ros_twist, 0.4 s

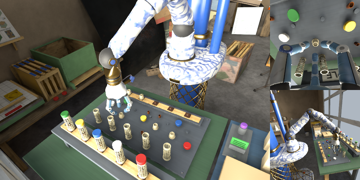R 555 -75 48, -1 0 -100, 67 74 -1, 35, tips 0 -25 146, 22 13 147, -22 13 146. Base. Camera 946 337 566, -62 -50 -60, -57 82 -9

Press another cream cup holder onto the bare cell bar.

twist: {linear: {x: -0.001, y: -0.001, z: -0.025}, angular: {x: 0.00, y: 0.00, z: 0.00}}
gripper: {position: 0.032}
thumb: {thumb_x: 0.000, thumb_y: 0.005, thumb_z: 0.003}
index: {index_x: -0.007, index_y: -0.002, index_z: 0.000}
middle: {middle_x: 0.005, middle_y: -0.003, middle_z: 0.003}
cmd_vel: {linear: {x: 0.000, y: 0.000}, angular: {z: 0.000}}
